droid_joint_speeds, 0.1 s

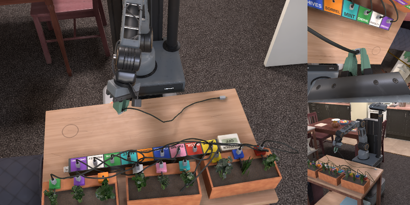R joints 9 3 100 -12 62 -34, 487 -100 962, 22 -22 -95, 45 -84 30, 12. Torso joints 307. Base. Camera 1196 -68 1886, -61 7 -79, 11 99 0

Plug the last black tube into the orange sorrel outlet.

[-0.14, 0.05, -0.01, 0.28, -0.28, 0.60, 1.00, 0.000, 0.000, 0.000, 0.00]
